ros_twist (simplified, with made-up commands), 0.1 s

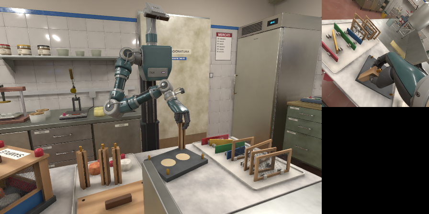R 419 43 142, 2 2 -100, 95 31 2, 21, tips 15 27 124, 24 64 126, 6 63 126, -10 43 56, -22 42 51. Base. Camera 1167 -311 406, -93 30 -19, 31 95 -2

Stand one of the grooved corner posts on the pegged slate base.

twist: {linear: {x: 0.000, y: 0.000, z: 0.000}, angular: {x: 0.00, y: 0.00, z: 0.00}}
gripper: {position: 0.025}
thumb: {thumb_x: -0.002, thumb_y: -0.027, thumb_z: 0.004}
index: {index_x: 0.002, index_y: 0.018, index_z: 0.003}
middle: {middle_x: 0.002, middle_y: 0.013, middle_z: 0.004}
ring: {ring_x: 0.000, ring_y: 0.000, ring_z: 0.000}
little: {little_x: 0.000, little_y: 0.000, little_z: 0.000}
cmd_vel: {linear: {x: 0.000, y: 0.000}, angular: {z: 0.00}}
